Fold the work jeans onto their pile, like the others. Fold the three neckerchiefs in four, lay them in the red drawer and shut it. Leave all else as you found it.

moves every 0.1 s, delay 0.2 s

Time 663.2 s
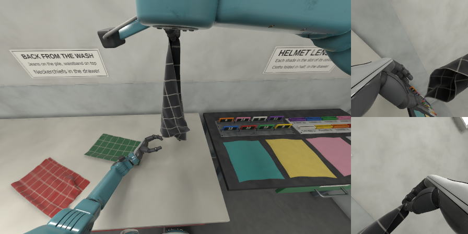C542 R497512338509571570491430571000t514542625i521550626m502546624e568506297 L478633347598479501501500400044t515483624i521424625m504424625e428611260 E500542

hold
hold
hold
hold
hold
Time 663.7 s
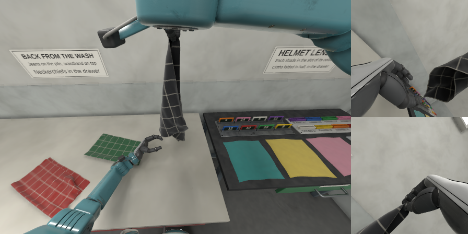C542 R497512338509571570491430571000t514542625i521550626m502546624e568506297 L478633347598479501501500400044t515483624i521424625m504424625e428611260 E500542

hold
hold
hold
hold
hold
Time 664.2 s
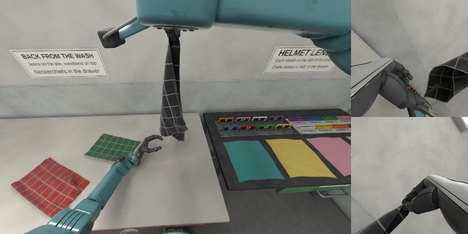C542 R497512338509571570491430571000t514542625i521550626m502546624e568506297 L478633347598479501501500400044t515483624i521424625m504424625e428611260 E500542

hold
hold
hold
hold
hold
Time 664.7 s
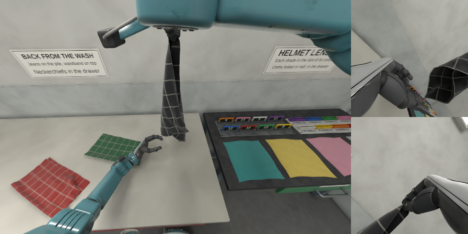C542 R497512338509571570491430571000t514542625i521550626m502546624e568506297 L478633347598479501501500400044t515483624i521424625m504424625e428611260 E500542

hold
hold
hold
hold
hold
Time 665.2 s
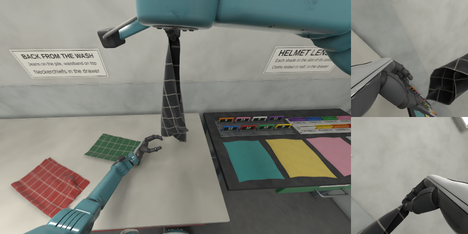C542 R497512338509571570491430571000t514542625i521550626m502546624e568506297 L478633347598479501501500400044t515483624i521424625m504424625e428611260 E500542

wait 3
L505499501500501500500
L510498503i500501500
L514497504500502500500
L516496504500502500500t500499500
L517496504500502500500
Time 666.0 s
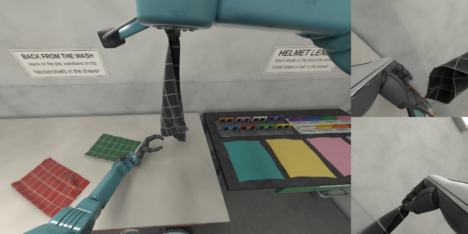C542 R497512338509571570491430571000t514542625i521550626m502546624e568506297 L480632347598479501501500400044t515483624i521424625m504424625e429611261 E500542

L518496503500502500500
L518496502500503500500
L518496501
L518496500500502500500i500501500m500501500
L518496499t500499500m500502500
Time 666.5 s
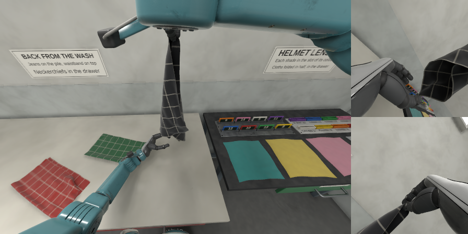C542 R497512338509571570491430571000t514542625i521550626m502546624e568506297 L489630349598479496496500400043t515482624i521424625m504424625e433610264 E500542

L518496499t500495500i500502500
L518496499t500498500
L517496499t500496500i500503500m500502500
L515497499t500501500i500499500m500501500
L512498499t500501500i501500500
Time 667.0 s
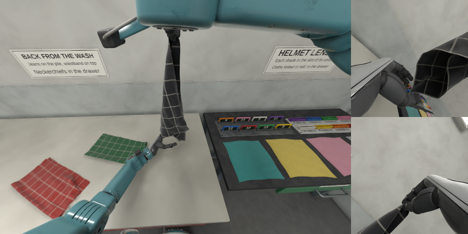C542 R497512338509571570491430571000t514542625i521550626m502546624e568506297 L499628348598479495494500400038t515479624i521426625m504426625e437610264 E500542

L509498499i500499500
hold
hold
hold
Lt500497500i500502500m500503500
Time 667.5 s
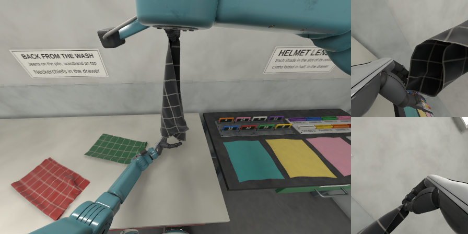C542 R497512338509571570491430571000t514542625i521550626m502546624e568506297 L504627348598479495495500400038t515480624i521426625m504427625e440610263 E500542

Lt500496500m500501500
Lt501488498i500507499m500504499
Lt500499500i500501500m500501500
Lt500493498i500505499m500504499
Lt499502501i500500501m500501501
Lt500497500i500502500m500501500
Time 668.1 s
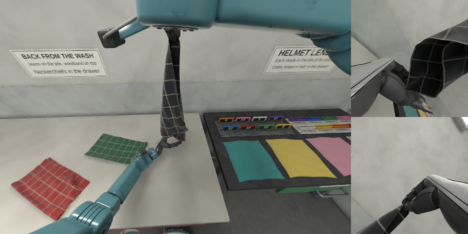C542 R497512338509571570491430571000t514542625i521550626m502546624e568506297 L504627348598479495495500400025t515472623i521432625m504431625e440610263 E500542

Lt501489498i500507499m500503499
Lt500499500i500502500m500501500
Lt501493498i500506499m500504499
Lt499503502i500501501m500503501
Lm500504501
Lt500502501m500500501
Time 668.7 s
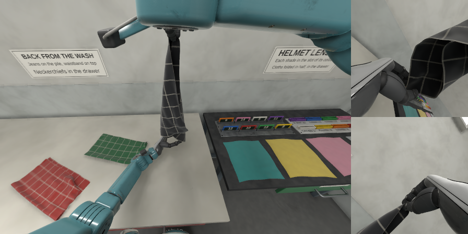C542 R497512338509571570491430571000t514542625i521550626m502546624e568506297 L504627348598479495495500400015t516466623i521437624m504434624e440610263 E500542

Lt501491497i500507498m500503499
Lt500498500i500503500m500503500
Lt500498500i500501500m500502500
Lt500493498i500504499m500503499
Lt499500500i500501500m500501500
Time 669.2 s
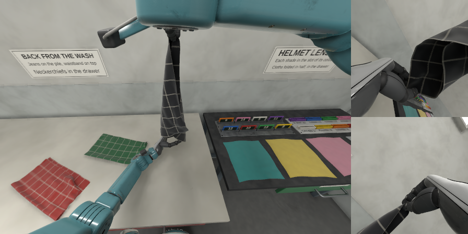C542 R497512338509571570491430571000t514542625i521550626m502546624e568506297 L504627348598479495495500400008t516463623i521441624m504438625e440610263 E500542

L500501500t500494498i500505499m500503499
Lt499504502i500499501m500501501
Lt500500501i500501500m500501500
Lt501490497i500506498m500504499
Lt500498501i500502501m500504500
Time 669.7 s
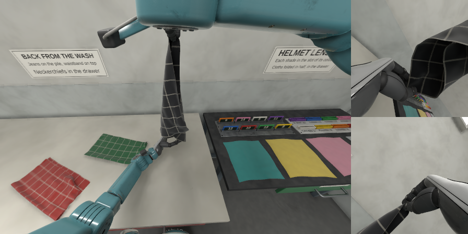C542 R497512338509571570491430571000t514542625i521550626m502546624e568506297 L504627348598479495495500400003t515460623i521444624m504441625e440610263 E500542

Lt500499501i500501501m500504500
Lt500505502i500497501m500503501
Lt500504500m500504500
Lm500505500
Lt500502500m500505500
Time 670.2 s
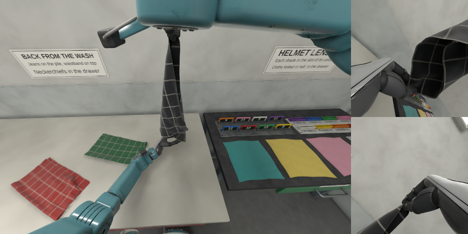C542 R497512338509571570491430571000t514542625i521550626m502546624e568506297 L504627348598479495495500400000t515460624i521445625m504446625e440610263 E500542

Lm500505500
Lt501494498i500505498m500501499
Lt502482493i499513495m500504497
Lt503473488i499518492m500507495
Lt503474488i499516493
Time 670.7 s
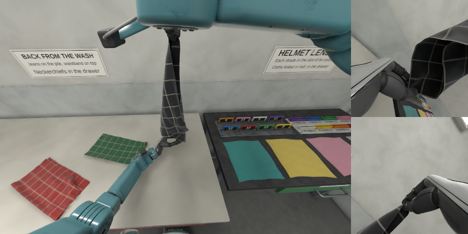C542 R497512338509571570491430571000t514542625i521550626m502546624e568506297 L504627348598479495495500400000t515461624i521445625m504451625e440610263 E500542

Lm501507496
hold
Lt502477489m502507497
Li492513494
Lm501507496
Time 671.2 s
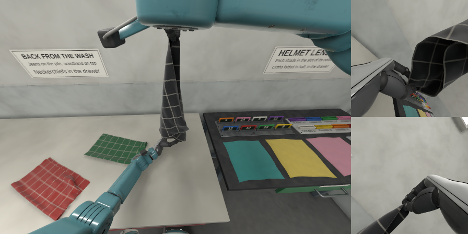C542 R497512338509571570491430571000t514542625i521550626m502546624e568506297 L504627348598479495495500400000t516456622i528449624m504453624e440610263 E500542

Lt503477489i493515493
Li496517492m500507496
Li498518492
hold
Lt503477488
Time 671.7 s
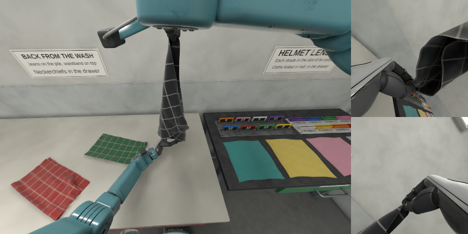C542 R497512338509571570491430571000t514542625i521550626m502546624e568506297 L504627348598479495495500400000t514455622i522446625m504454624e440610263 E500542

Lm502508496
hold
hold
hold
Li496519491
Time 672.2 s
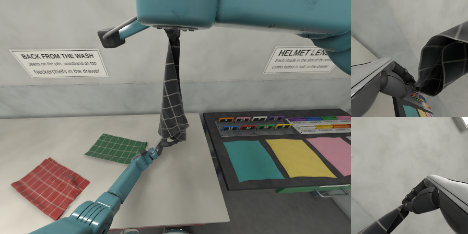C542 R497512338509571570491430571000t514542625i521550626m502546624e568506297 L504627348598479495495500400000t516455623i523447625m507453625e440610263 E500542

hold
hold
hold
hold
hold
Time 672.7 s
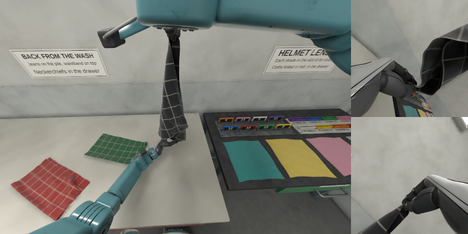C542 R497512338509571570491430571000t514542625i521550626m502546624e568506297 L504627348598479495494500400000t517454622i524446625m507453625e440610263 E500542

hold
hold
hold
hold
hold
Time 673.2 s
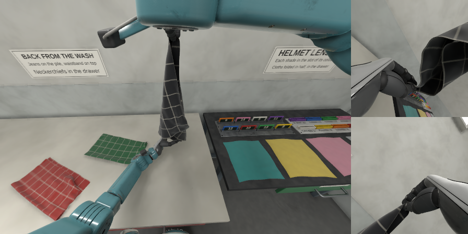C542 R497512338509571570491430571000t514542625i521550626m502546624e568506297 L504627348598479495494500400000t517454622i524446625m507453625e440610263 E500542

hold
hold
hold
hold
hold
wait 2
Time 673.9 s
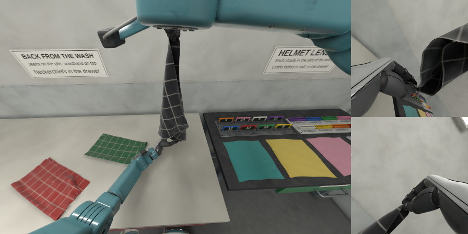C542 R497512338509571570491430571000t514542625i521550626m502546624e568506297 L504627348598479495494500400000t517454622i524446625m507453625e440610263 E500542

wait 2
R508500500500499501500 L490497500500500503500e485503496
R517500501499498501500 L478493501501499506500e473504492
R524501502498497502500 L467490501502499509500
R528503502497497502500 L463487501502499511500
R530505503497497502500 L461486501502499512500
R530505503497497502500 L461485501502499511500
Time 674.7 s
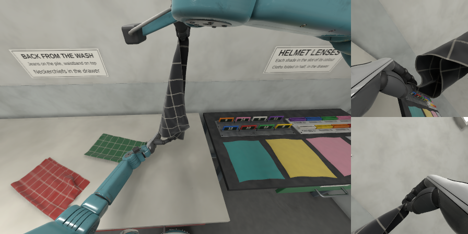C542 R505513339505572569490431572000t514542625i521550626m502546624e575507296 L495624348599489495495501400000t517454622i524447625m507453625e431611261 E500542

R530507503497497503500e536512490 L464484501502499511500
R529508502497496503500 L466484501502499511500
R528509503497496502500 L468483501502499512500
R527509503497497502500 L471482500502499512500e461480499
R526510504497497503500 L474482500503499511500e464477500
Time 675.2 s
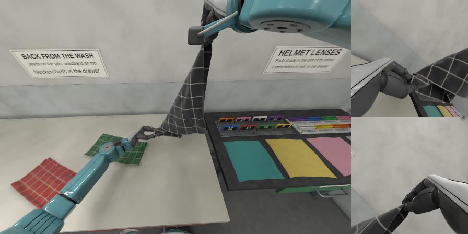C542 R521517340497576565488435575000t514542625i521550626m502546624e597516291 L474616349599513498497504400000t517455622i524446625m507453625e405605258 E500542

R525511504497497503500 L477482500503499511500e467476501
R525511504497497503500 L482481500502498512500e470475502
R525511503497497503500 L485480500502498512500e472473503
R525512504496496504500 L488480500504499512500e473470505
R525514505494495505500 L490479500505499513500e475467506
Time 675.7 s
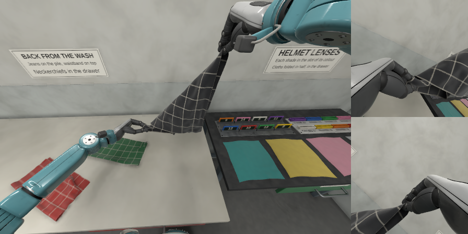C542 R533522341490579561487438577000t514542625i521551626m502546624e609523284 L463608349595531501499508400000t517454622i524446625m507454625e391595258 E500542

R525517506494495506500 L491478500505498514500e477467506
R526518505494495506500 L491477499505498514500e480468504
R526521505494495506500 L493477498505499514500
R526522506493495506500 L493475499505499514500
R525525506493495506500 L494476499505498514500
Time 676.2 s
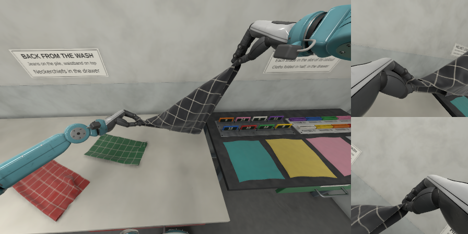C542 R547532344476583551486445583000t514543625i521550626m502547625e623534269 L457597349583555508498517402000t517454622i524446626m507454625e377575261 E500542

R524526506494495506500 L494476500505498514500
R523528506494495506500 L495474500505498514500
R521529506493495506500 L497473500505498514500
R518529506493495506500 L498472499506498514500
R515529505494495505500 L498473498505498514500
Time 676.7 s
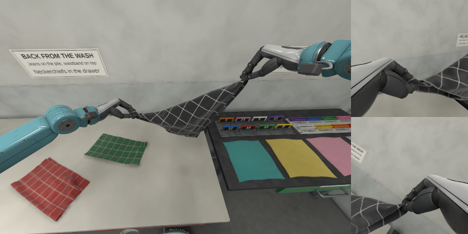C542 R558544346464585539484453587000t514543625i521550626m502547625e628539259 L454586349568572516497525403000t519454622i524445626m507456624e374570262 E500542

R513530505494495505500 L499473499505498514500
R510530505493495506500 L500473500505498514500
R506530504493496508500 L502472499506498513500
R503530503493497510500 L504472498508498511500
R502531503493498511500 L507471499509499510500
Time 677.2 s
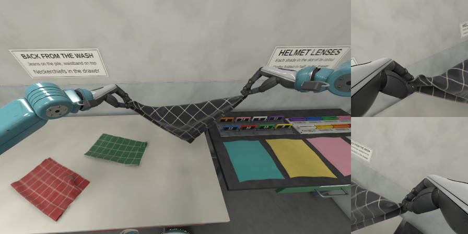C542 R564559348452584525480461590000t514543625i521550626m502547625e630543254 L452572349547584527493534406000t518455622i524446626m507456623e375564267 E500542

R501532503492499512500 L511469499509499510500
R501534502492499513500e498510503 L515468499510498510500
R501535502492499513500e498510503 L517468498510498509500
R500535502492499513500 L520468498510498509500
R499535502492499513500 L521469499510498509500
